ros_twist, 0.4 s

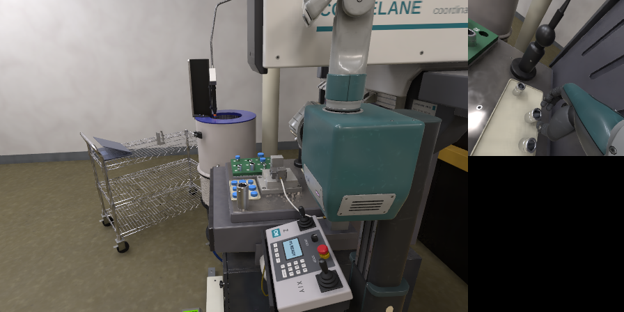R -203 -682 85, 0 0 -100, -22 -98 0, 30, tips 15 24 124, 24 69 125, 6 69 126, -10 40 66, -21 39 60. Base. Camera 293 559 610, -2 -93 -36, -100 3 -3

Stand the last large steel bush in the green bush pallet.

twist: {linear: {x: 0.007, y: -0.003, z: -0.015}, angular: {x: 0.00, y: 0.00, z: 0.00}}
gripper: {position: 0.035}
thumb: {thumb_x: 0.000, thumb_y: -0.010, thumb_z: 0.000}
index: {index_x: 0.000, index_y: 0.010, index_z: 0.000}
middle: {middle_x: 0.003, middle_y: 0.012, middle_z: -0.002}
ring: {ring_x: 0.000, ring_y: 0.000, ring_z: 0.000}
little: {little_x: 0.000, little_y: 0.000, little_z: 0.000}
cmd_vel: {linear: {x: 0.000, y: 0.000}, angular: {z: 0.000}}
